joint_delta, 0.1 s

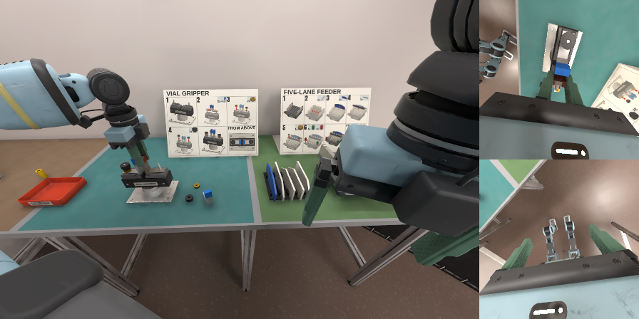R joints 132 21 -63 114 -66 113 -79, 359 -67 1085, 0 0 -100, 0 -100 0, 110. L joints -9 109 44 102 105 -90 -41, 462 453 973, 0 0 -100, 92 40 0, 22. Torso joints 355. Base. Camera 212 32 1270, 74 30 -61, 37 -93 0

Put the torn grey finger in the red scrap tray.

L503501501499502496500478 B500500500
